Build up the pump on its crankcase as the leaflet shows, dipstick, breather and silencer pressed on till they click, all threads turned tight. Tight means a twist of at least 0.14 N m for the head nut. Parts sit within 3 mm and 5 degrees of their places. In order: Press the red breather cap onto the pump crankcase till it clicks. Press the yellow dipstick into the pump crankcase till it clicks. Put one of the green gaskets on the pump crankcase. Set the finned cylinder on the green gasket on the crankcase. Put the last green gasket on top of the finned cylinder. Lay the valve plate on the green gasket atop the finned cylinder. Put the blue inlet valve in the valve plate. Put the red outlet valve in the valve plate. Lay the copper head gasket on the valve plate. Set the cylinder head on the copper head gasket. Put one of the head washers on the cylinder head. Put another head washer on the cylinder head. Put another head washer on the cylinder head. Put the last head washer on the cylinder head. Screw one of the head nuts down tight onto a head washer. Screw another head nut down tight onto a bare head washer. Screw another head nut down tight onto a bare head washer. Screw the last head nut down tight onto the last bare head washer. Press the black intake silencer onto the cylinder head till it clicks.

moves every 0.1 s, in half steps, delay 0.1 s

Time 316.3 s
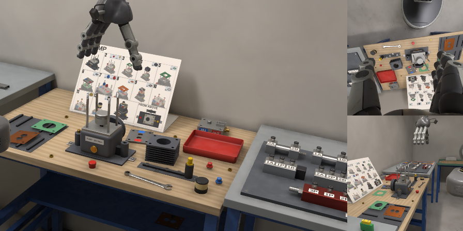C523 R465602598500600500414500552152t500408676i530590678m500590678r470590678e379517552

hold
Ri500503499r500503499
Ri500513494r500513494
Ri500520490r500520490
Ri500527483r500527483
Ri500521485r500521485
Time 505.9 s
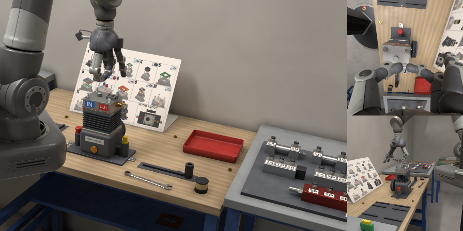C523 R451639648501600500533500594006t500483658i530604673m500512660r470600673e427522567

R491524507502500502500
hold
R500504498
Rt500503499m500495498
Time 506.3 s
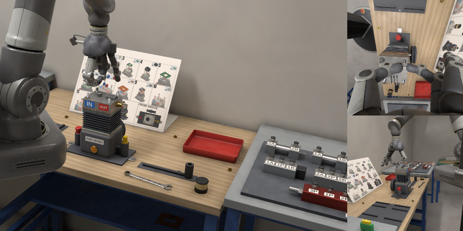C523 R449643650500600500534500594006t500483658i530604673m500512660r470600673e428522568

hold
hold
hold
hold
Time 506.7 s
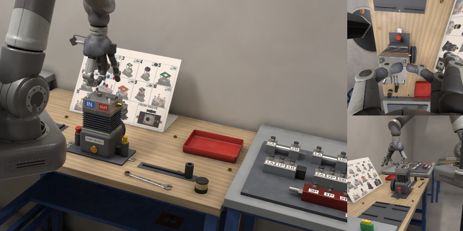C523 R449643650500600500534500594006t500483658i530604673m500512660r470600673e427522568

hold
R502504500
R502510500
R502516500
R500520500
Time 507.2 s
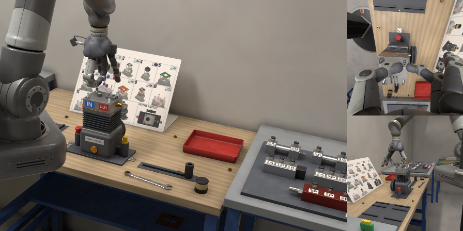C523 R449645650500600500534500594006t500483658i530604673m500512660r470600673e428522569

R500518500
R500512500
hold
hold
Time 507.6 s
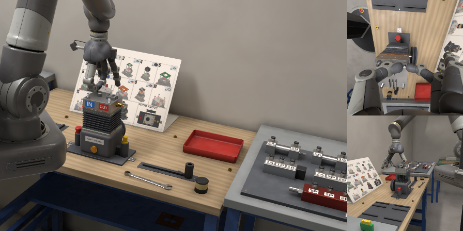C523 R449648650500600500534500594006t500483658i530604673m500512660r470600673e429523571

R500500498
hold
Rm500497498
Rt500501499m500499499
Rt500499500m500501500
Rt500497500m500502500
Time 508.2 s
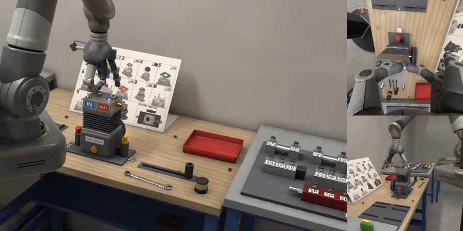C523 R449648650500600500534500594006t500483658i530604673m500512660r470600673e429523570

Rt500496500m500504500
Rt500495500m500505500
Rt500497500i500510493m500506500r500512493
Ri500513491r500515491
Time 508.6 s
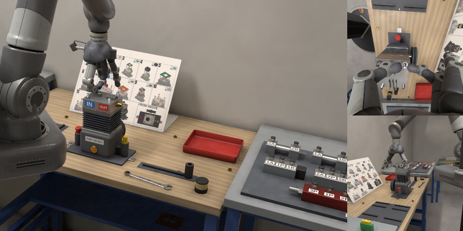C523 R449648650500600500534500594015t500478658i530604672m500517660r470601673e429523570

Ri500514490r500515490
Ri500512491r500512491
Ri500508493r500510493
Ri500505496r500507495
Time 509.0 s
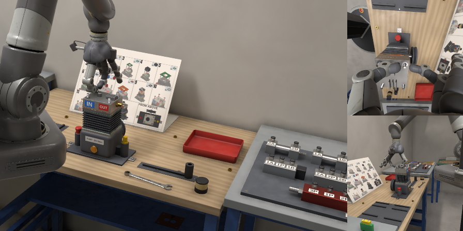C523 R449648650500600500534500594019t500477658i530621660m500520660r470619661e429523570

Ri500502498
Ri500505496r500501499
Ri500503497
R500498500t500496500m500504500
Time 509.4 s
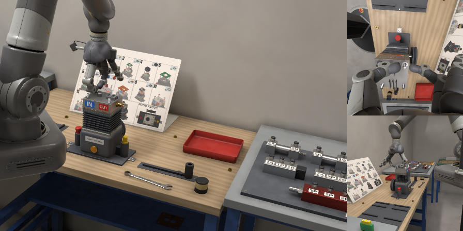C523 R449648650500600500534500594019t500477658i530624658m500520660r470623658e429523570

R500486500t500488501m500512500r500503497
R504472500
R513458493m500508500
R527452485500498500500t500496500
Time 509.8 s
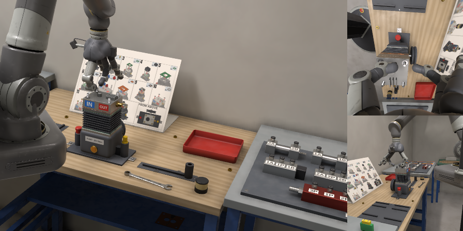C523 R449644650500600500534500594039t500468659i530625657m500530660r470622659e427522567

R550464471500496500500t500498499
R573484459500494500500
R588506454500492500500
R592526449500492500500
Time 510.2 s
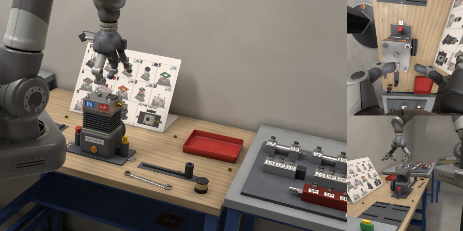C523 R462638643500600501530499595044t500466658i530625657m500532660r470622659e428521563

R588546452502492500500
R582562454502494498500
R577576459502494498500
R571586461502494498500
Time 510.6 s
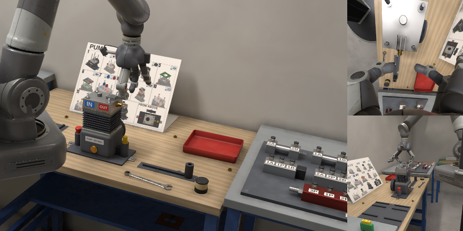C523 R481649633500600502525498597044t500465658i530625657m500532660r470622659e437523565

R567588464502494498500
R563590466
R559594466502496498500
R555594469502494498500
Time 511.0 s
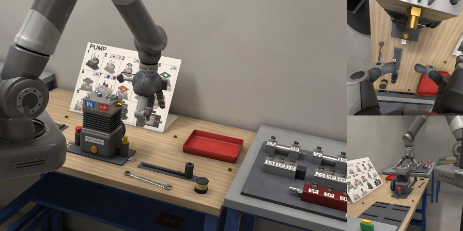C523 R496669625500600503521497598044t500465658i530625657m500532660r470622659e452530572

R548588473e561544528
R538578480502498498500
R525558488502498498500
R513536493
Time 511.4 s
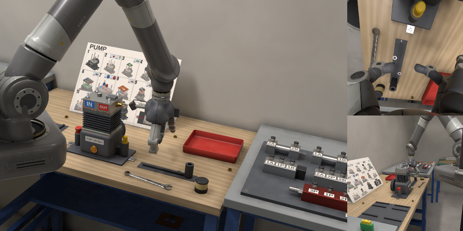C523 R506688620500600504518496598044t500465658i530625657m500532660r470622659e464539577

R506516497
hold
R500498500500498500500
R500498500
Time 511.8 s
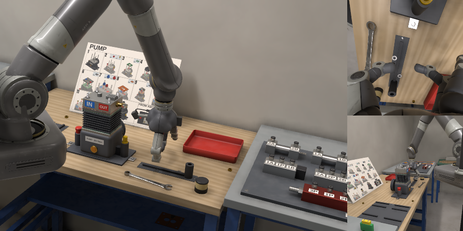C523 R507691619501600504518496598044t500465658i530625657m500532660r470622659e466540577

hold
hold
hold
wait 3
R500516500
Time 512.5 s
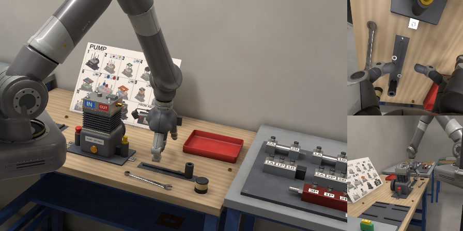C523 R507691619501600504517496598044t500465658i530625657m500532660r470622659e466540577

R500530500
R500540500
R498540500
R498530498
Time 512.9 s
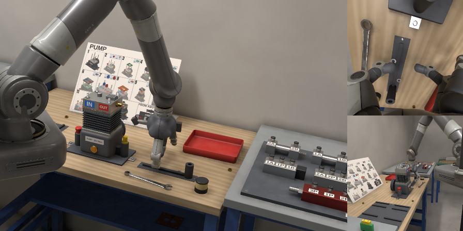C523 R507699619500600504517496598044t500465658i530625657m500532660r470622659e470545580

R500518498
R500510498
R500504496
R497502492
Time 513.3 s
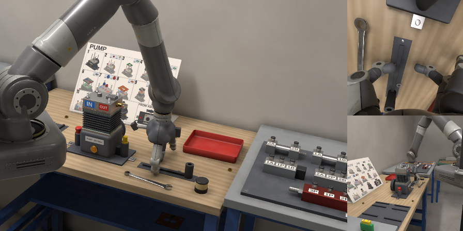C523 R507701619501600504517496598044t500466657i530625657m500532660r470622659e471547581

R497502486
R497504484
R495504484t500499501
R494504482
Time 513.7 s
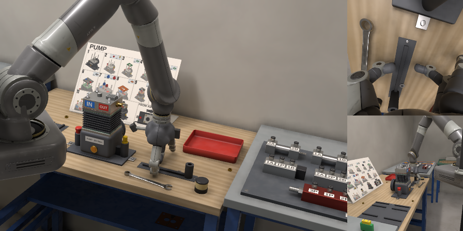C523 R506701616501600504517496598043t500466657i530625657m500532660r470622659e471546580

R494504482
R495502484t500498502
R495502488
R497502492t500498502
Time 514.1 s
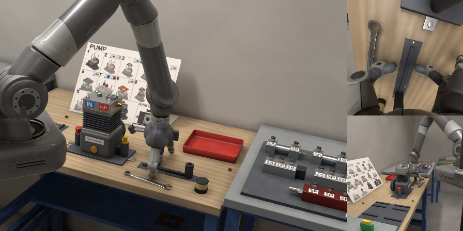C523 R505702613501600504517496598043t500466657i530625657m500532660r470622659e471545578

Rt500498502
hold
hold
hold
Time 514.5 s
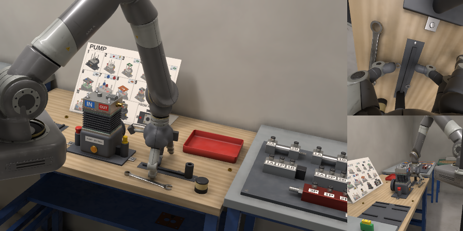C523 R505702612501600504517496598044t500465658i530625657m500532660r470622659e471545578

hold
R500496502t500500501
R500492504t500500501
R503490510506500499500t500501499
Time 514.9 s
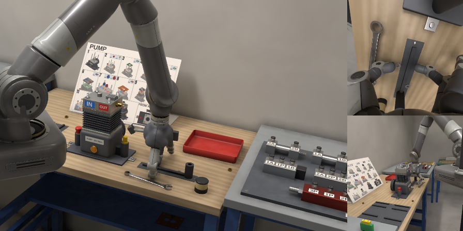C523 R505701613501600504517496598045t500464659i530625657m500532660r470622659e470545578

R505492516510500497500
R505498514
R503504510504500500500
R503508506504500500500
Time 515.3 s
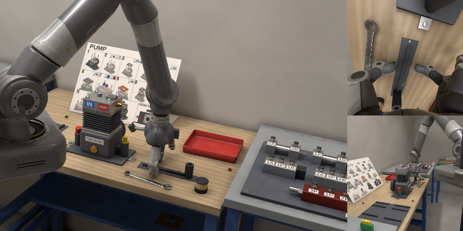C523 R506700616502600509517491598044t500465658i530625657m500532660r470622659e471544576

R502508498
R497506494
R497504490
R497504486
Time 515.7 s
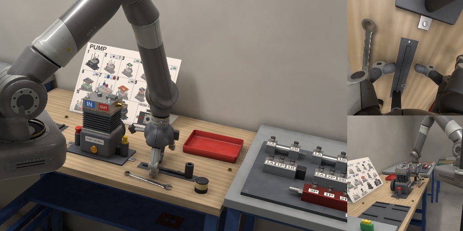C523 R506701615502600510517490598043t500467657i530625657m500532660r470622659e472545575

R495504484t500498502
R495502486
R497502488t500497502
hold
